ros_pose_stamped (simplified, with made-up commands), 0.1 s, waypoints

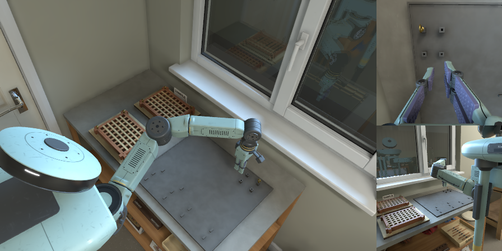R 824 -69 107, -1 0 -100, -99 -14 1, 20. Base. Camera 141 -542 1250, 41 52 -75, 81 -58 4
pose: {position: {x: 0.8239, y: -0.0695, z: 0.1073}, orientation: {x: 0.755, y: -0.656, z: -0.003, w: 0.002}}
gripper: {position: 0.0200}
base: {forward: 0.0000, left: 0.0000, turn_left: 0.000}

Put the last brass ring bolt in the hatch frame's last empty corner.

pose: {position: {x: 0.8716, y: -0.1391, z: 0.1001}, orientation: {x: 0.754, y: -0.657, z: 0.000, w: -0.002}}
base: {forward: 0.0007, left: -0.0001, turn_left: 0.000}
